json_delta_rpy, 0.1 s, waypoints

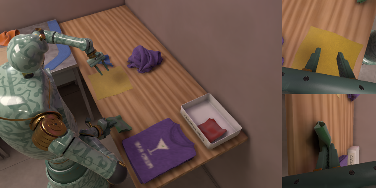R 343 -82 877, 80 34 -49, 45 21 87, 4. L 434 283 942, 27 -48 -83, -96 -14 -23, 40. Base. Camera 192 -804 1984, 27 58 -77, 89 -45 -3

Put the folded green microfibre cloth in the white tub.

{"right": {"position": {"x": 39.8, "y": -9.6, "z": 38.9}, "rotation": {"roll": -1.6, "pitch": 3.9, "yaw": -4.1}, "grip": 0.00}, "left": {"position": {"x": 0.0, "y": 0.2, "z": -0.1}}, "base": {"forward": -0.1, "left": 0.0, "turn_left": -0.1}}
